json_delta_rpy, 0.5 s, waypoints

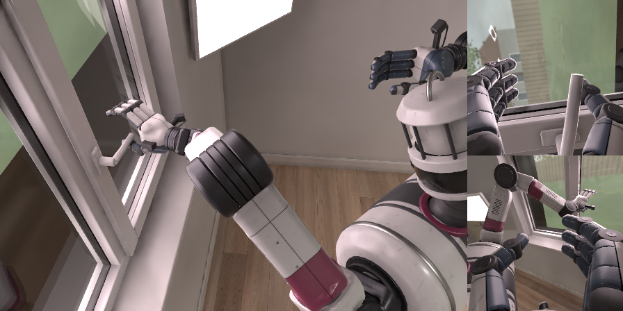R 285 -105 1529, 27 96 -7, 96 -28 -9, 45, tips 0 -32 145, 23 31 147, 0 31 147, -23 31 147. L 694 340 1385, 90 44 -9, -15 12 -98, 79, tips 0 51 145, 23 -46 147, 0 -46 147, -23 -46 147. Camera -41 527 1986, 57 -40 -72, -61 -79 -4

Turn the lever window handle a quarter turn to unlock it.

{"right": {"position": {"x": -2.5, "y": -1.5, "z": 0.1}, "rotation": {"roll": 0.1, "pitch": -0.1, "yaw": 0.0}, "grip": 0.37, "thumb": {"thumb_x": 0.0, "thumb_y": -1.5, "thumb_z": 0.3}, "index": {"index_x": 0.0, "index_y": 0.9, "index_z": 0.1}, "middle": {"middle_x": 0.0, "middle_y": 0.9, "middle_z": 0.1}, "ring": {"ring_x": 0.0, "ring_y": 0.9, "ring_z": 0.1}}, "left": {"position": {"x": -5.9, "y": 3.9, "z": 40.0}, "rotation": {"roll": -6.8, "pitch": -8.4, "yaw": 0.4}, "grip": 0.51, "thumb": {"thumb_x": 0.0, "thumb_y": -32.0, "thumb_z": -3.0}, "index": {"index_x": 0.0, "index_y": 0.4, "index_z": 0.1}, "middle": {"middle_x": 0.0, "middle_y": 0.4, "middle_z": 0.1}, "ring": {"ring_x": 0.0, "ring_y": 0.4, "ring_z": 0.1}}}
